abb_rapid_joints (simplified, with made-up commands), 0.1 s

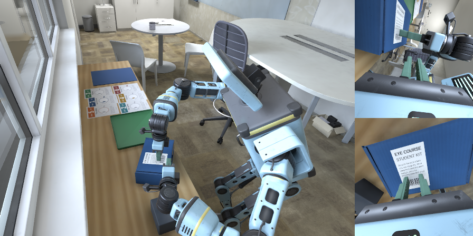R joints 126 3 -94 76 96 -88 82, 526 45 106, 0 0 -100, -16 -99 0, 26. L joints 84 58 -58 103 148 -57 11, 484 148 168, -6 -98 -16, -2 -16 99, 13. Torso joints 362. Base. Camera 527 814 899, -8 -80 -59, -100 7 5
T_ROB_R: MoveAbsJ [125.6,3.0,-93.7,76.0,95.7,-87.9,81.7], v10, fine, tool0;
T_ROB_R: g_MoveTo 25.7;
T_ROB_L: MoveAbsJ [83.8,58.2,-57.6,102.8,148.1,-56.6,11.1], v10, fine, tool0;
T_ROB_L: g_MoveTo 13.1;
Set_torso [361.7];
Set_base [0.0,0.0,0.0];

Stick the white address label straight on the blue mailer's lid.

T_ROB_R: MoveAbsJ [124.9,3.6,-93.8,79.8,95.0,-87.3,84.9], v200, fine, tool0;
T_ROB_L: MoveAbsJ [83.8,58.1,-57.6,102.7,148.0,-56.6,11.1], v10, fine, tool0;
Set_base [0.0,-0.2,0.0];
